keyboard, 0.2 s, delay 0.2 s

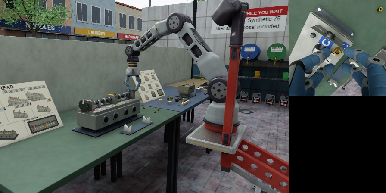R -76 244 1432, 1 100 -7, 100 0 8, 24, tips 18 -21 146, 18 19 146, -18 15 146, -18 -15 146. Base. Camera 441, 0 20 98, 100 -2 0

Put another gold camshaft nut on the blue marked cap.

> d1 r9 w1 q1 x3 ring 0 -1 0
